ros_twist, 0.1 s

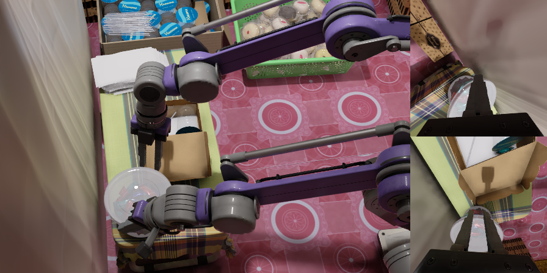R 672 -253 332, 9 19 -98, -91 42 0, 24. L 746 -95 334, 50 -31 -81, 76 -30 58, 0. Camera 692 571 1619, -10 -56 -82, -99 16 1

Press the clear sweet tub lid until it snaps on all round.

right_twist: {linear: {x: 0.000, y: 0.000, z: -0.012}, angular: {x: 0.00, y: 0.00, z: 0.00}}
right_gripper: {position: 0.024}
left_twist: {linear: {x: 0.001, y: 0.000, z: -0.012}, angular: {x: 0.00, y: 0.00, z: 0.00}}
left_gripper: {position: 0.000}
